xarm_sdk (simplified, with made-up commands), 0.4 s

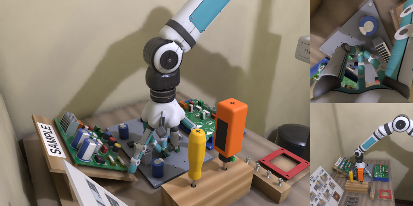R 679 107 25, 0 0 -100, 36 -93 0, 10, tips 0 -14 146, 111 -36 131, 7 10 147, -7 10 147, -111 -36 131. Base. Camera 790 604 420, -16 -88 -45, -98 19 -3
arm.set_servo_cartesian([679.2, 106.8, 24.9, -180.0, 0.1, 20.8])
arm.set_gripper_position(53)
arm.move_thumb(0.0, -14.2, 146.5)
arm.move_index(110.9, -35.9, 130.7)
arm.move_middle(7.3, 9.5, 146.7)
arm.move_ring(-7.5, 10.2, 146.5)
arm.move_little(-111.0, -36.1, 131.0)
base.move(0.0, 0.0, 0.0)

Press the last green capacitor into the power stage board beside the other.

arm.set_servo_cartesian([679.1, 106.6, 38.6, -180.0, 0.1, 20.5])
arm.set_gripper_position(0)
arm.move_thumb(0.0, 8.6, 130.5)
arm.move_index(101.0, -32.6, 138.4)
arm.move_middle(-5.0, -6.9, 132.7)
arm.move_ring(4.2, -5.5, 132.8)
arm.move_little(-100.5, -32.7, 139.8)
base.move(-0.2, 0.1, 0.0)
